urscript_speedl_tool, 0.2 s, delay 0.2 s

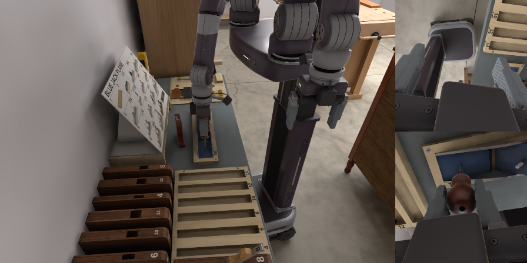R -4 592 766, 0 100 1, -4 -1 100, 37. L 269 393 520, 0 100 1, -100 -1 3, 94. Base. Camera 716, -3 62 79, 100 5 0

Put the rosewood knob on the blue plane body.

speedl(in_tool([-0.001, 0.000, 0.114, 0.00, 0.00, 0.00]), a=5) # right
rq_move(180) # right
speedl(in_tool([0.000, 0.000, 0.000, 0.00, 0.00, 0.00]), a=5) # left
rq_move(0) # left
set_base([0.000, 0.000, 0.00])
